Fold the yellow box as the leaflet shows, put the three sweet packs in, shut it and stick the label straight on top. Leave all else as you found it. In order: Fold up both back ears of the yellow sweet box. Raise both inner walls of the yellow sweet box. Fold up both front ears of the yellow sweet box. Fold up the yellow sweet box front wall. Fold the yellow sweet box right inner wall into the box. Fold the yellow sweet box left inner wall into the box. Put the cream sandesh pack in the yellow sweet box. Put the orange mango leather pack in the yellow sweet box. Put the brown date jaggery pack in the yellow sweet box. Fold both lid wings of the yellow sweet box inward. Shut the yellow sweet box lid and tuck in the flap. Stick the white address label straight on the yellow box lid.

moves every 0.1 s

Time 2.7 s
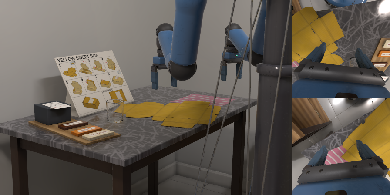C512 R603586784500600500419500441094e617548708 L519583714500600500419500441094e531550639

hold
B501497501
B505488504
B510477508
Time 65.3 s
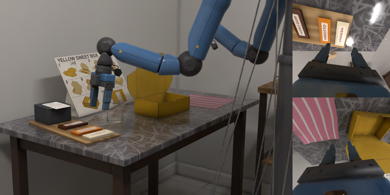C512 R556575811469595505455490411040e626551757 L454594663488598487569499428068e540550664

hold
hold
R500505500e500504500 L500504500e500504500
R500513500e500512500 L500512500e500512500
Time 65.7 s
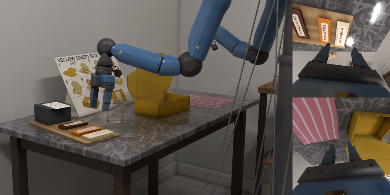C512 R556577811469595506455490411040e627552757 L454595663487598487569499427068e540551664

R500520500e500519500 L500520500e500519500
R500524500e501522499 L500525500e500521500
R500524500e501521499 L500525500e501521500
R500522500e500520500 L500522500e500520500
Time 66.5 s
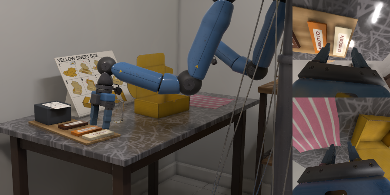C512 R555594811469595505455490411040e627569757 L454613663487598487569499427068e540569664

hold
hold
hold
hold
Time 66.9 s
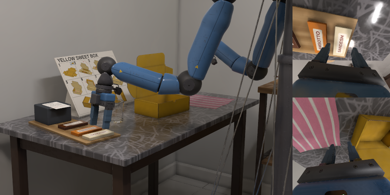C512 R555594811469595506455490411040e626570757 L454612663487598487569499427068e540569664

L499507499501498500500
L497514499
L497516499501499500500
L499514499501500500480
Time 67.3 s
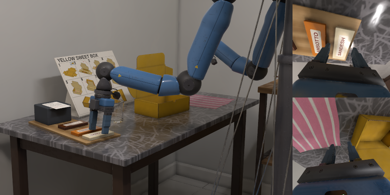C512 R555594811469595506455490411040e626570757 L453618663488598488570500429068e540569664

L500511499500500500500
L501507500
L500503500
hold
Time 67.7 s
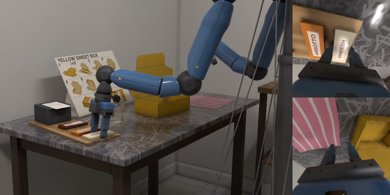C512 R555594811469595506455490411040e626570757 L453621663488598488570500429050e540569664

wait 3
L501500500500500500495
hold
L500500500
hold
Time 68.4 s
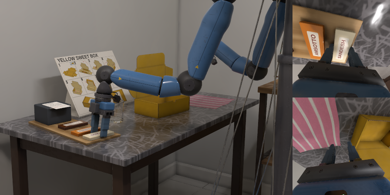C512 R555594811469595506455490411040e626570757 L453621663488598488570500429048e540569664

L501495501
L502486503500501500500
L508477511500504501500
L519473523500509501500
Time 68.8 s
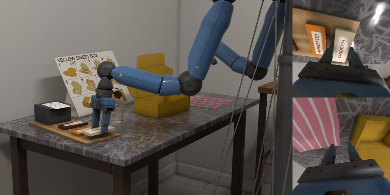C512 R555594811469595506455490411040e626570757 L455615665487598488568500427047e541569664

L528474535499514502500
L534479543499517502500
L537483547499519502500
L538484548499519502500
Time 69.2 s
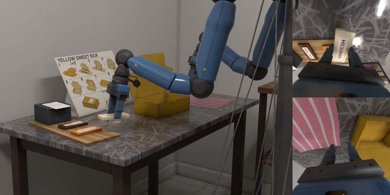C512 R556594811469595506455490411040e626570757 L469605683481598490548501412047e553572667

L537485548500519502500
L536487549500519502500
L534490551500519501500
L533493553501519501500
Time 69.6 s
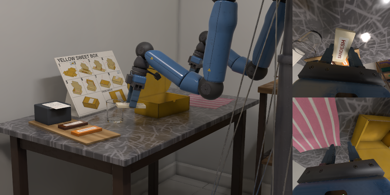C512 R555594811469595506455490411040e626570757 L485600704475597495522501402047e561573667

L533495555502519501500
L532495555501519501500
L532495555501519500500
L532496555501519500500
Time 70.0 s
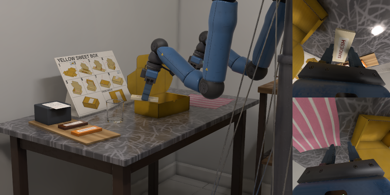C512 R555594811469595506455490411040e626570757 L499597728474596504493502400047e562573670

L530498556501520499500
L528502557499520498500
L527505558498521498500
L526506559498521497500
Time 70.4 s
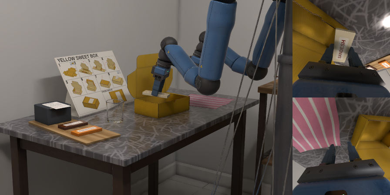C512 R555594811469595506455490411040e626570757 L511598749477597509467501406047e559571681

L525506558498521496500
L525506557498521496500
L522506550499518497500
L516504537499513498500
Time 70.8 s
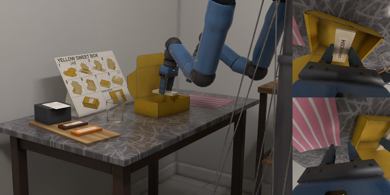C512 R555594811469595506455490411040e626570757 L523601776485598511437500422047e557566697

L509502522500508499500
L504500509
L501499502500501500500
hold
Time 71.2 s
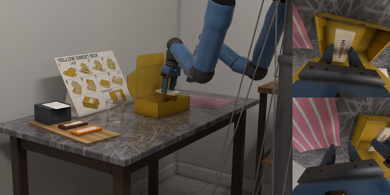C512 R555594811469595506455490411040e626570757 L525602782487598512432500427047e557564701

hold
L500508501
L500519501
L500531500
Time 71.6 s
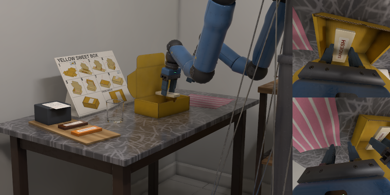C512 R555594811469595506455490411040e626570757 L525606782487598511432499427047e557564701

L500537500501501500500
L500532500
L500523500500500500500
L501515500
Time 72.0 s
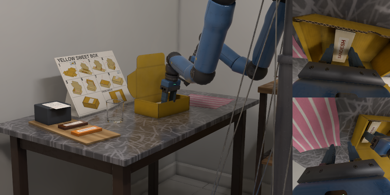C512 R555594811469595506455490411040e626570757 L525620782487598512431500427047e557565699

L501509500
L500504500
L500502500500500500512
hold
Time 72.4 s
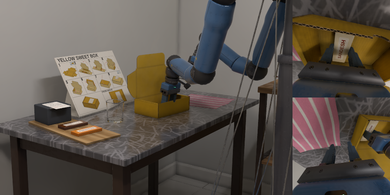C512 R555594811469595506455490411040e626570757 L525622783487598512431500427047e557565699

hold
hold
hold
hold
L500488499
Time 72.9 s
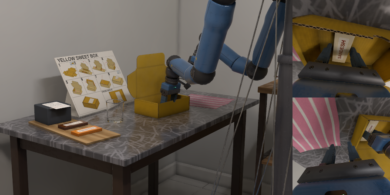C512 R555594811469595506455490411040e626570757 L525623783487598512431500427059e557565699

L500474499500500500509
L498459498501499500500
L494449494501496501500
L484452482502489503500
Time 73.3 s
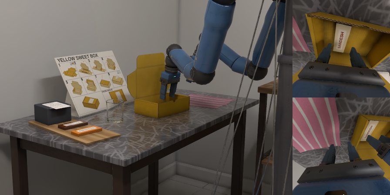C512 R555594811469595505455490411040e626570757 L524606781486598513433500425063e557565699

L474460471504483504500
L466467462505478505500
L462472458506476506500
L460480456505477505500
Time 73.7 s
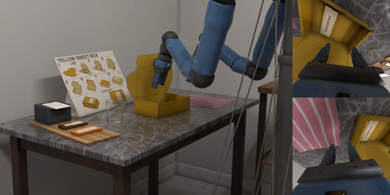C512 R555594811469595505455490411040e626570757 L510591766475596515459503409068e556568692

L460489454503478503500
L460499451501480500500
L460507450500483499500
L461510450500484498500
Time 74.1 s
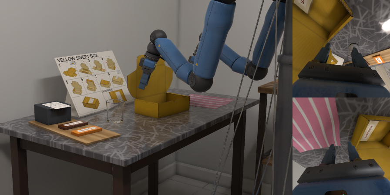C512 R555594811469595505455490411040e626570757 L493589745471595509487506401068e553570683

L461510449500483498500
L461510449500483498500
L461510450500484498500
L461510450500483498500
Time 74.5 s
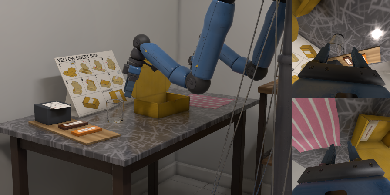C512 R555594811469595506455490411040e626570757 L478593726473596504509507401068e549570677

L461511450499482497500
L461513450499481497500
L461515450499480497500
L462516451499480497500
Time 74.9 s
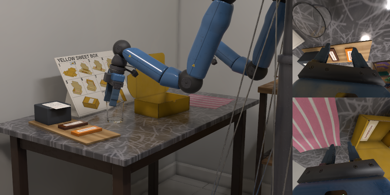C512 R555594811469595506455490411040e626570757 L459600701478597496540505409068e541568674

L462516451499479497500
L464518453499480497500
L468519458499482497500
L477519470499488498500
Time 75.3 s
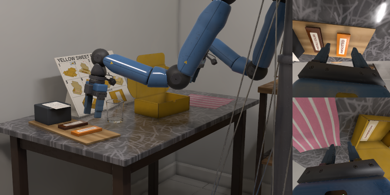C512 R555594811469595506455490411040e626570757 L443608681486598489565501424068e528564671

L487516484499494499500
L495509494499497500500
hold
hold
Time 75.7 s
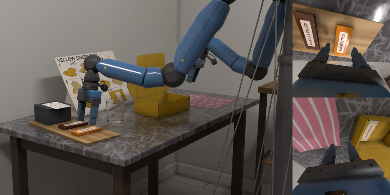C512 R555594811469595506455490411040e626570757 L440612677488598487570500429068e525562670

hold
L500508500501500500500
L500516501501499500500
L500517500
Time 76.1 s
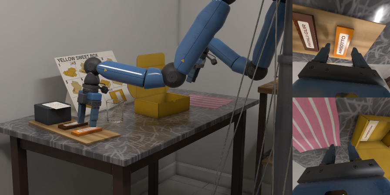C512 R555594811469595506455490411040e626570757 L440615677488599488570500429068e526562670

L500514500500500500479
L500510500
L501507500
hold
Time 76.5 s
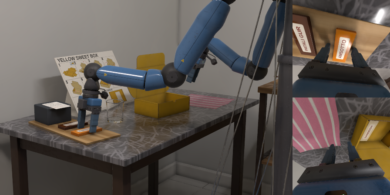C512 R555594811469595506455490411040e626570757 L440620677488599488570500429068e526562670

L500501500
hold
hold
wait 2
L500500500500500501496
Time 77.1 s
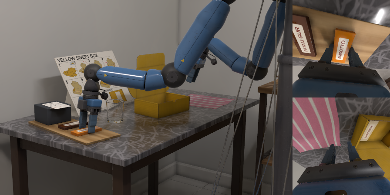C512 R555594811469595506455490411040e626570757 L440621677488599488570500429049e526562670

hold
L501500500500500500500
hold
L501494501
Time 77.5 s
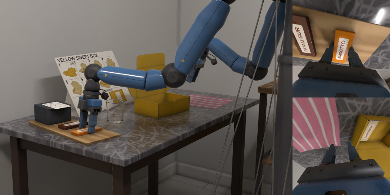C512 R555594811469595506455490411040e626570757 L440621677487598488570500429048e526563670

L502485502500501500500
L508476508500504501500
L519471518500509501500
L530471528500514502500
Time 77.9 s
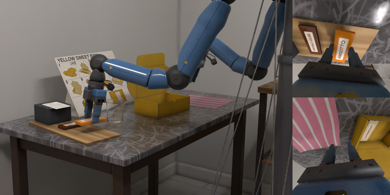C512 R555594811469595506455490411040e626570757 L446610683485598490563501422047e530565670

L536474535500518503500
L539477539499520503500
L540478540499520502500
L540482540500521502500
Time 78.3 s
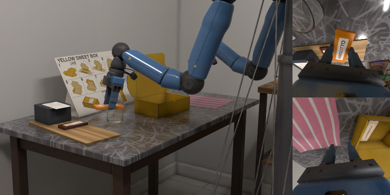C512 R555594811469595506455490411040e626570757 L463600700478597494537503407047e543569672

L540487542500523502500
L540490544500524501500
L539493546500525501500
L539495547500525501500
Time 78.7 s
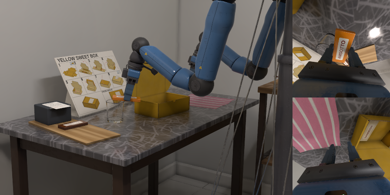C512 R555594811469595506455490411040e626570757 L480596719474597502501503400047e553572673

L539496547500525500500
L536498548500524500500
L534503549500523499500
L531506551499522498500
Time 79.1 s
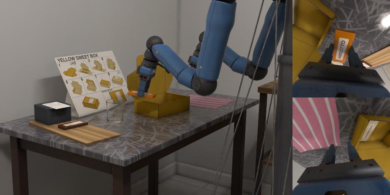C512 R555594811469595506455490411040e626570757 L496596740477597510466502406047e556572677

L530508553498522497500
L529510553497521496500
L529510552497521497500
L525508545498518497500
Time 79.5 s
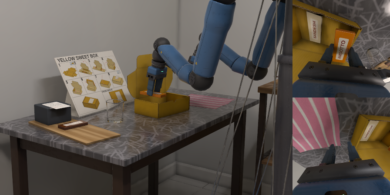C512 R555594811469595506455490411040e626570757 L509600762485598511439500421047e554569688

L519506533499513498500
L511503519500508499500
L505501508
hold
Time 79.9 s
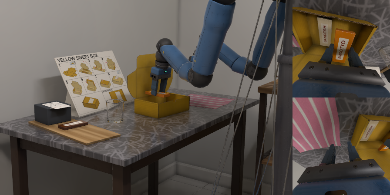C512 R555594811469595506455490411040e626570757 L513602769487598512431500428047e554567693

hold
hold
L500508500
L500518499
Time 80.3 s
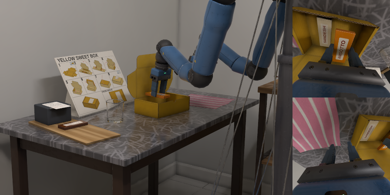C512 R555594811469595506455490411040e626570757 L513604769487598512431500427047e554567693

L500530499
L500538499
L500533499
L500523500
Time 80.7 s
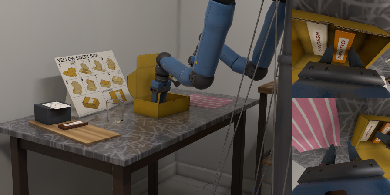C512 R555594811469595506455490411040e626570757 L513619769488598512431500427047e555568691

L501514500
L501508500
L500505499
L500503500500500500512
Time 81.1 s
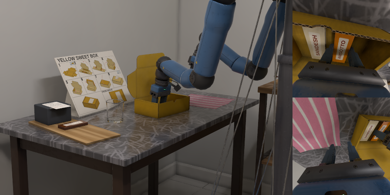C512 R555594811469595506455490411040e626570757 L513623769487598512431500427048e555568690

hold
hold
hold
hold
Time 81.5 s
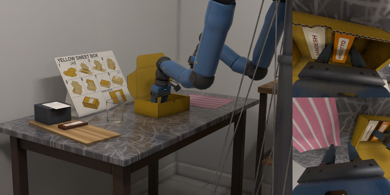C512 R555594811469595506455490411040e626570757 L513623769488598512431500427059e555568690

hold
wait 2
L500489499
L500475499500500500503
L499460500500499500500
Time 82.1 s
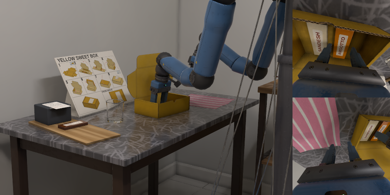C512 R555594811469595506455490411040e626570757 L513618769487598512431500427059e555568690

L497449498501497501500
L489445492503490504500
L481448486506482506500
L475453481508476508500
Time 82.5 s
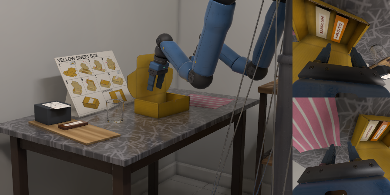C512 R555594811469595505455490411040e626570757 L507592765478596516446502416062e554568691

L470460477507474508500
L465476471505476505500
L461493467503479502500
L459506463501481499500
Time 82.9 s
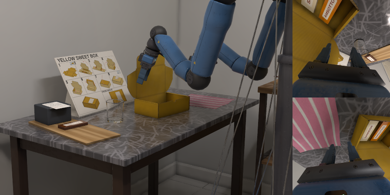C512 R556594811469595505455490411040e626570757 L491584752468594513479506403062e551568688

L458512461500483497500
L457514460500484497500
L457513461500485497500
L458513461500485497500
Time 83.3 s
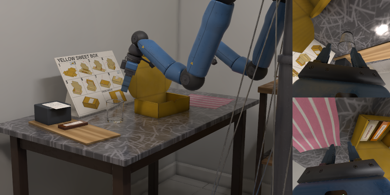C512 R555594811469595506455490411040e626570757 L472590734471596505503507400062e545568684

L458514461500484497500
L457514461500483497500
L457514461500483497500
L457514462500482497500
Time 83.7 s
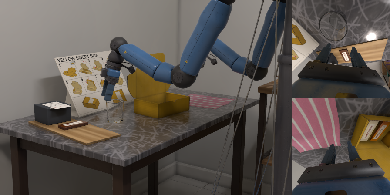C512 R555594811469595506455490411040e626570757 L455596719475597500526506404062e536565681

L457515463499480497500
L457515463499479497500
L457516464499478497500
L459518466499479497500
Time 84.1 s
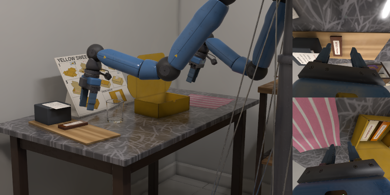C512 R555594811469595506455490411040e626570757 L434605701483598491558502419062e521558680

L463519470500481497500
L474518480500487498500
L487515490500493499500
L495508497
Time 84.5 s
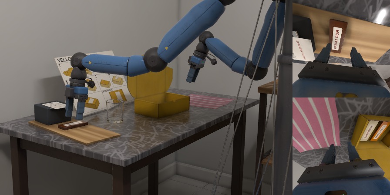C512 R555594811469595506455490411040e626570757 L424612692489599488572500430062e509549678

hold
hold
hold
L500509501499500500500
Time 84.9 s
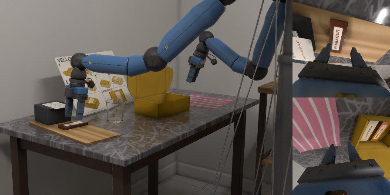C512 R555594811469595506455490411040e626570757 L424612693488599488572500430062e508548678

L500518502499501500500
L500517502
L500510501
L502505499
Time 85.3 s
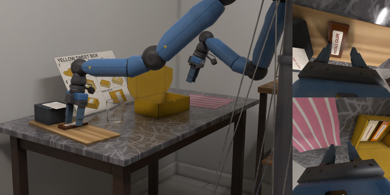C512 R555594811469595506455490411040e626570757 L424618693488598487571500430062e507547679

L505503496
L509503492
L511502489
L508498491
